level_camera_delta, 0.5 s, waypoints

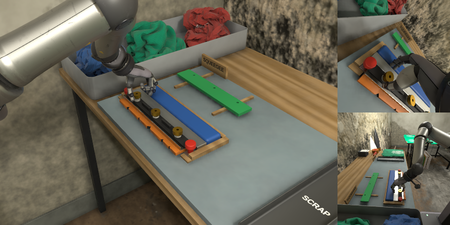R -97 526 864, 0 100 0, 84 0 54, 44, tips 9 9 104, 20 65 105, 6 66 105, -8 34 56. Base. Camera 582, -2 57 82, 100 3 0

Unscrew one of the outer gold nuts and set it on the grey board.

R490497495501504500489t503509499i499496499m499496499r500500500 B500500500
